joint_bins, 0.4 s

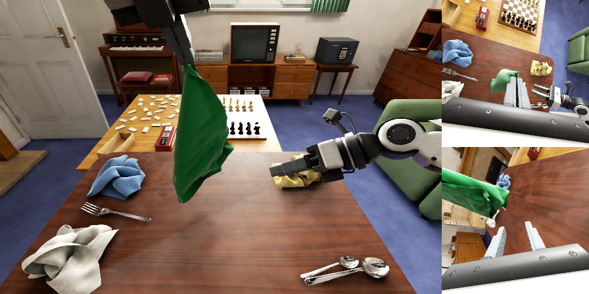R joints 70 65 -77 110 122 -43 -6, 446 -128 976, 19 82 -54, 59 -54 -61, 40. L joints 130 30 -93 99 102 -82 72, 462 55 1210, 49 -17 -85, -4 -98 17, 2. Torso joints 396. Base. Head 0 37. Camera 127 0 1283, 80 0 -60, 0 -100 0

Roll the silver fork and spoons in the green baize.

128 128 128 128 128 128 128 93 128 128 128 128 128 128 128 10 128 128 128 128 128 128
